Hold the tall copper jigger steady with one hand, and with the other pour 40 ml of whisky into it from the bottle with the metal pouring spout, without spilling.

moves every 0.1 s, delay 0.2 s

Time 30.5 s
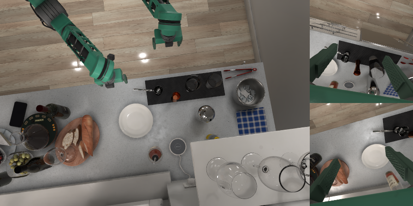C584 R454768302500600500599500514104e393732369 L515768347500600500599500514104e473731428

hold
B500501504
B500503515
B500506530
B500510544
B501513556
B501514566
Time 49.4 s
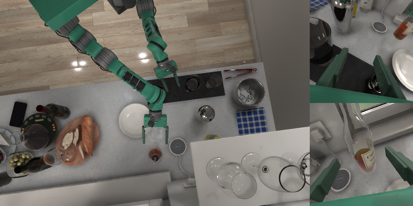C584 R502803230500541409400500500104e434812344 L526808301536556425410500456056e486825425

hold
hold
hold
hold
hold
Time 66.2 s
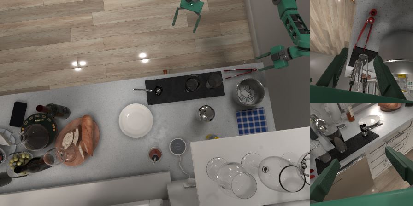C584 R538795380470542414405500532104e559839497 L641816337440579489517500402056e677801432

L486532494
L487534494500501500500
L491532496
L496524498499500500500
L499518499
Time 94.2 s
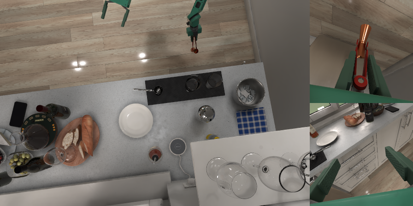C584 R444795389465542416408500538104e473839504 L580964428514590458596497526025e602846519

L482448472488511490500
L482447473488511490500
L482446473488512490500e511499498
L482447474488512489500
L482446474488512489500
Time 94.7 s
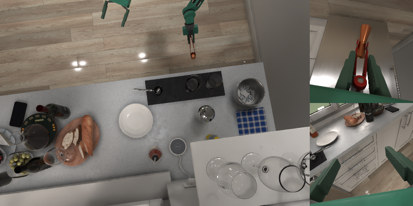C584 R444795389465542416408500538104e473839504 L571938413518575436598483509025e609844518

L481445474489511489500
L482447476490511488500
L483451480491511486500
L485455485493511484500
L487460489495510483500
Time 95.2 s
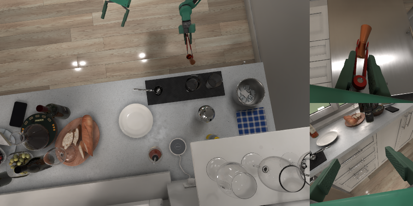C584 R444795389465542416408500538104e472839504 L561908399517556419592461492025e612843516

L487460490496510482500
L488462491496509482500
L488461491496509482500
L488462491496509482500
L487461491496509482500
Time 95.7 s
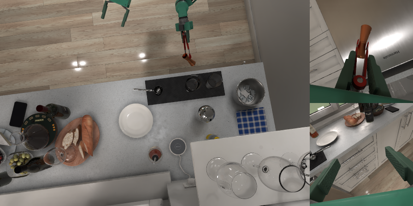C584 R444795389465542416408500538104e472839504 L555890395518546413575437482025e612842513

L487462492496509482500
L487461491496509482500
L487462491496510482500
L487463492497509482500
L488464493497508482500
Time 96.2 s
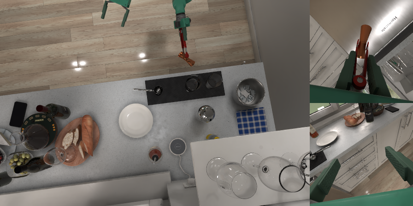C584 R444795389465542416408500538104e472839504 L548868390516534407545414476025e610842509

L489466493497507481500
L490469493498506481500
L491471493498504480500
L491471494498504480500
L490471494499504480500
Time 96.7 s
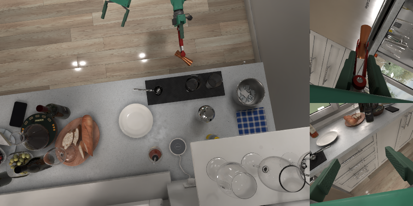C584 R444795389465542416408500538104e472839504 L543853387514527405514404475025e608841506

L491471494499504480500
L491472494499504480500
L491471494498504480500
L490472494498504480500
L490471494499504480500
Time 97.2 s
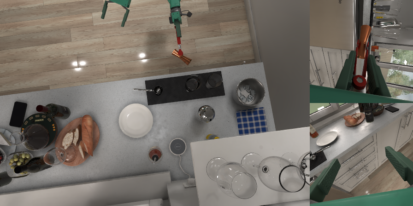C584 R444795389465542416408500538104e472839504 L538837383516519403474406477025e602841501

L490471494499504481500
L490471494499504480500
L490472494498504480500
L491474492499504480500
L492477488499504480500
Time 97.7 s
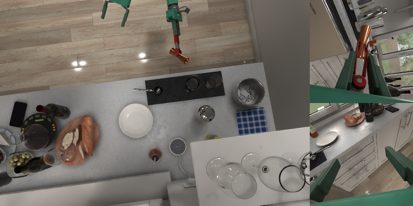C584 R444795389465542416408500538104e472839504 L533825381515514402445419480025e598840498

L493481483499503480500
L494485481499501481500
L496491487500500487500
hold
hold
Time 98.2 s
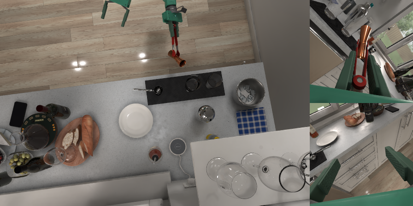C584 R444795388465542416408500538104e473839504 L529814373515508401419444483025e590838492

hold
hold
hold
L498495490499501492500
L496490481499501484500
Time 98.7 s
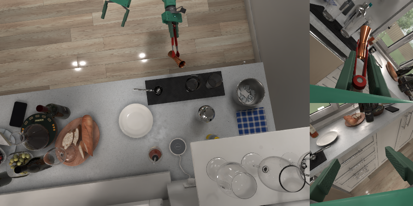C584 R444795389465542416408500538104e472839504 L529814373514508401419444483024e590838492

L494487476499501480500
L493487476500501479500
L494488477500501479500
L495488476500501480500
L495489471499501480500
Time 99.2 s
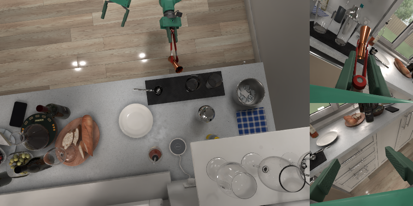C584 R444795389465542416408500538104e472839504 L527810363515504401406470485024e585837487

L496490465499501482500
L498497455500501487500
L502503448500501493500
L504507449
L504507456
